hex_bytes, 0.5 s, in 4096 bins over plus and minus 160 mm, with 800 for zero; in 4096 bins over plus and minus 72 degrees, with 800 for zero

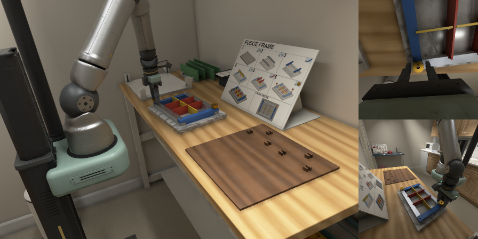R -167 451 1239, 0 100 0, 42 0 -91, 38. Camera 513, -5 42 91, 99 12 0

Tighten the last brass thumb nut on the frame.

8007FE800800800807FFC
